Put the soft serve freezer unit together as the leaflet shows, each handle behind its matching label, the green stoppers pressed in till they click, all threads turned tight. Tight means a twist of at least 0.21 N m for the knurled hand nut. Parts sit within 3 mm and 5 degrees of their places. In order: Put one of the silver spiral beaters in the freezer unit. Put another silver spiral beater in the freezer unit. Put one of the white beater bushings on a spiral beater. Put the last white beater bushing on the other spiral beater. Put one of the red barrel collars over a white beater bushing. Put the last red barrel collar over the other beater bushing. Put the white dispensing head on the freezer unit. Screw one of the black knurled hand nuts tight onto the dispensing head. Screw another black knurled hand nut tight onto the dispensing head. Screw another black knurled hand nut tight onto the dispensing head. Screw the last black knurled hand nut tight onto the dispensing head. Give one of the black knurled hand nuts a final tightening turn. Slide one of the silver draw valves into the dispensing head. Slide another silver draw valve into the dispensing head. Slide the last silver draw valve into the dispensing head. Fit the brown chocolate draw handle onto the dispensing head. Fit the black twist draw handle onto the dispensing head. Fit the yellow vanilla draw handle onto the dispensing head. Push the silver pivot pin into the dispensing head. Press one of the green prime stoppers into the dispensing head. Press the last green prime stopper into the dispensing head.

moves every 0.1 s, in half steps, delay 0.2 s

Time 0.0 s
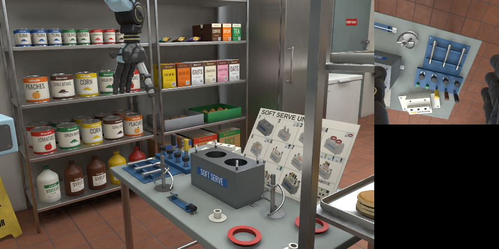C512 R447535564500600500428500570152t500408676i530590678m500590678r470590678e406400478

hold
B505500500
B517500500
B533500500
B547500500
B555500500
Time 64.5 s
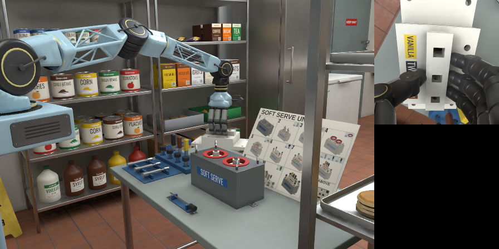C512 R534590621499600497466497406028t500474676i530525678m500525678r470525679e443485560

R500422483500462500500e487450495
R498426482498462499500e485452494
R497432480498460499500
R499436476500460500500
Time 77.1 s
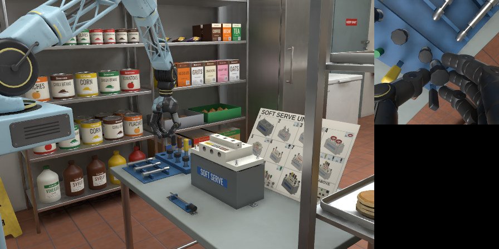C512 R470591614494600503405494530026t500479675i530515676m500528679r470515676e447440539

R560456379497482501500
R560460380497482501500
R562462380499480502500
R561462382499480502500
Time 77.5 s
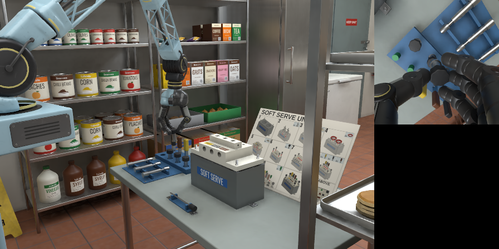C512 R482581590494600502402494517025t500479675i530515676m500528679r470514676e454427521

R562462380498480499500
R558464385498480499500e512464419
R551468397498482499500e509470428
R542474415499484502500e509478439
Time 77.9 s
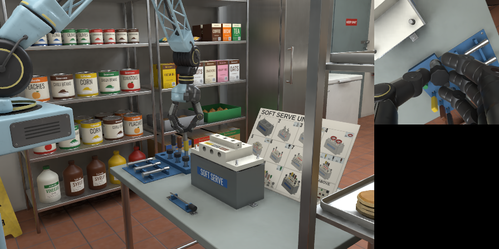C512 R494574566495600501400495502025t500479675i530515676m500528679r470514676e460418501

R530482441499490502500e506486457
R519488462498494499500t500508498m500486496e504492474
R511494483498496499500e500496489
Re501500498
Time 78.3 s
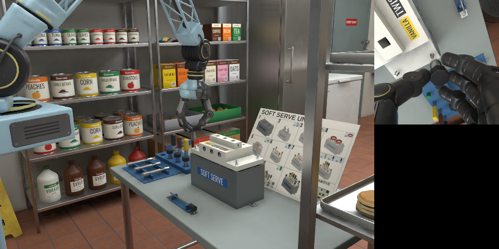C512 R502569550494600500400494493026t500479675i530515676m500528679r470514676e461413488

hold
hold
R506510502497502507500
R511522504497502514500
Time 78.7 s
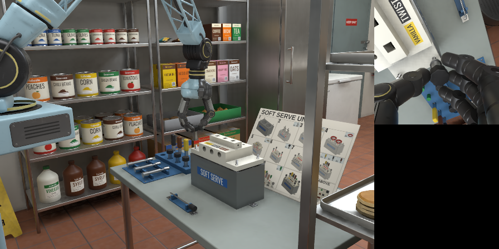C512 R503568548494600500401494491026t500479676i530515676m500528679r470514676e461412487

R511528504498500512500
R507522503497498507500
R499516502t500509497i500499500m500485495r500499500
R499514502
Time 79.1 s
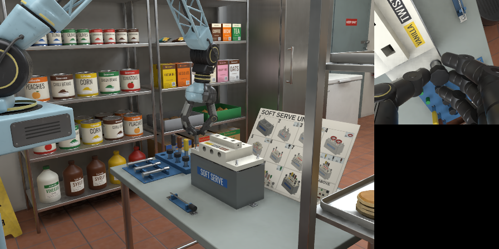C512 R505573549487599498401487492026t500479676i530515676m500528679r470514676e467417487

R500510500
hold
hold
R494504498504502484500t500507498m500489497
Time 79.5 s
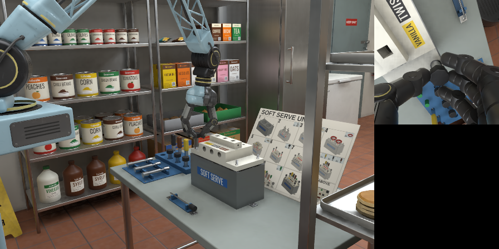C512 R505575549486599497401486491025t500479676i530514676m500527679r470514676e469420489

R490508498506508472500t500502499m500496499
R487502499503544475500t500501500m500499500
R493502502500584489500
R500502500501608498500
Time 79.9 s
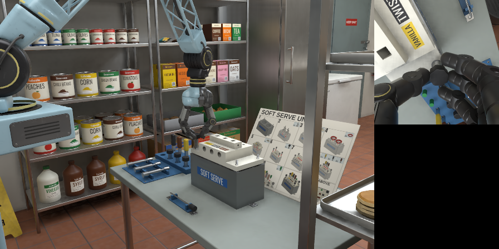C512 R504576549498600500400498496027t500477676i530514676m500527679r470514676e464416491

R499500497500614500500
R496500499500616500500e457494550
R496500500500616500500t500504499
R497500503500618500500t500505498
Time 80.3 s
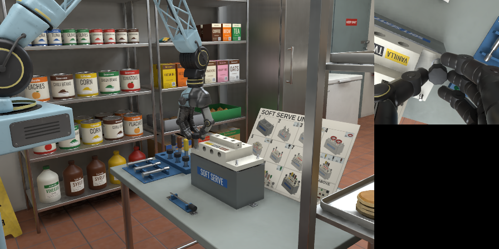C512 R504576549500600501424500565028t500476677i530514676m500527679r470514676e456413499

R497500503500618500500t500506498
R497500503499618502500t500507498m500499500
R496500505499618502500t500508498m500498500
R498500506500618500500t500509497m500497500
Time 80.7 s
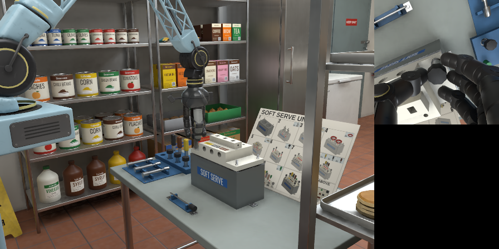C512 R504576548501600500496500600028t500475677i530514676m500527679r470514676e448413508

R500500506500616500500e456510554
R500500506500614500500t500510497m500497500
R500500506500612500500t500511497
R502500507498612499500
